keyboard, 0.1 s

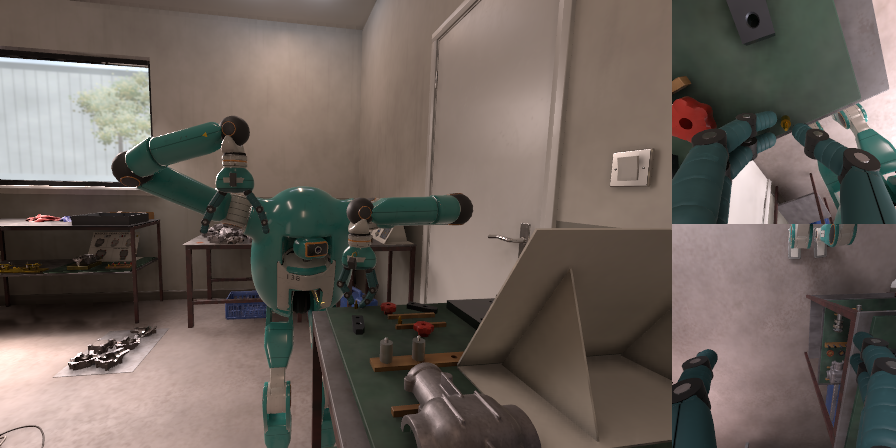R -249 94 781, 0 100 0, 98 0 18, 126, tips 0 -75 146, 12 74 147, -12 74 147. L 61 287 804, -1 100 1, -94 -1 35, 15, tips 0 17 145, 12 -15 146, -12 -15 146. Base. Camera 1178, 0 10 99, 100 -2 0

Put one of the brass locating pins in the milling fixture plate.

L> x1 thumb 0 -1 1 index 0 3 0 middle 0 3 0
